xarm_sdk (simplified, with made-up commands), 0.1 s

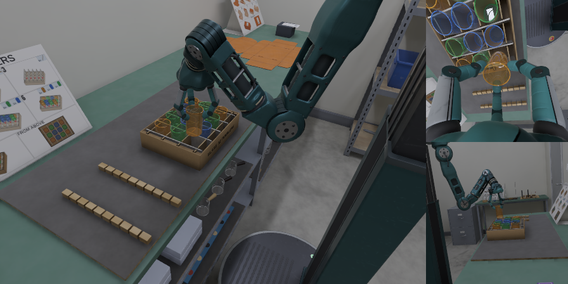R 392 55 171, 7 -8 -99, -70 71 -10, 43, tips 0 -31 152, 26 15 152, -25 14 152. Base. Camera 57 622 569, 34 -72 -61, -88 -47 5
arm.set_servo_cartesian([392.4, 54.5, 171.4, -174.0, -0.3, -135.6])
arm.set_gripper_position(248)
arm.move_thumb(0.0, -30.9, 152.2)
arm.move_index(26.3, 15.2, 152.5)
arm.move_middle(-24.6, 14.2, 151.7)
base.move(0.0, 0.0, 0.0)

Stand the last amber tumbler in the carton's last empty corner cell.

arm.set_servo_cartesian([392.4, 54.4, 155.3, -173.9, -0.8, -135.6])
arm.set_gripper_position(163)
arm.move_thumb(0.0, -20.4, 148.7)
arm.move_index(11.2, 9.2, 146.5)
arm.move_middle(-12.6, 8.2, 146.7)
